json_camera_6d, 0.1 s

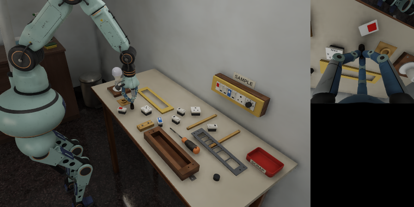R -129 -22 1208, 0 82 57, -40 -53 75, 4, tips 0 -12 146, 8 4 147, -9 5 146. Base. Camera 1529, 0 -82 -57
{"arm": {"position": [-0.129, -0.022, 1.208], "rotation": [-0.917, 0.224, -0.330, -0.399, -0.525, 0.752], "gripper": 0.004, "thumb": [0.000, -0.012, 0.146], "index": [0.008, 0.004, 0.147], "middle": [-0.009, 0.005, 0.146]}, "base": [0.000, 0.000, 0.000]}

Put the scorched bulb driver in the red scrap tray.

{"arm": {"position": [-0.129, -0.025, 1.206], "rotation": [-0.917, 0.225, -0.330, -0.399, -0.525, 0.752], "gripper": 0.015, "thumb": [0.000, 0.009, 0.134], "index": [-0.018, -0.010, 0.126], "middle": [0.016, -0.010, 0.127]}, "base": [0.000, 0.000, 0.000]}
